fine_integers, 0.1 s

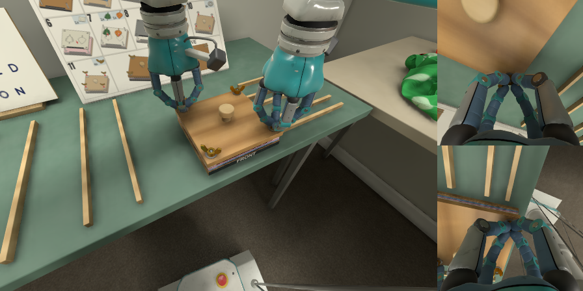R 337 -206 860, 1 -1 -100, -91 41 -1, 3, tips 0 -8 120, 9 0 120, 0 9 120, -9 0 120. L 450 -57 860, 0 -1 -100, -99 14 0, 10, tips 0 12 122, 10 0 121, 0 -12 122, -10 0 122. Base. Head -20 50. Camera 149 -27 1075, 60 -22 -77, -34 -94 0
33659,-20619,85988,-17094,26331,-125,294,0,-760,11952,949,0,12047,0,874,12024,-905,0,12019,44976,-5689,85977,20585,-23694,84,1032,0,1213,12212,1020,0,12106,0,-1159,12218,-1049,0,12176,0,0,0,-3498,8731

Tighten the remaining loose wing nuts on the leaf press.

33635,-20595,85978,-9967,29799,-125,0,0,-691,11958,249,0,11747,0,274,11724,-310,0,11721,44862,-5626,85836,13865,-28136,62,0,0,813,12112,720,0,12006,0,-659,12018,-649,0,11976,-15,-2,4,-3496,8731
